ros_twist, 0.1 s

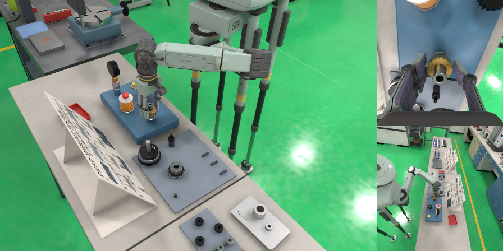R 584 35 96, 0 0 -100, -100 5 0, 48. Base. Camera 1191 740 908, -55 -46 -70, -66 75 2

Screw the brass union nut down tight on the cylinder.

twist: {linear: {x: 0.000, y: 0.000, z: 0.000}, angular: {x: 0.00, y: 0.00, z: -0.31}}
gripper: {position: 0.035}
cmd_vel: {linear: {x: 0.000, y: 0.000}, angular: {z: 0.00}}
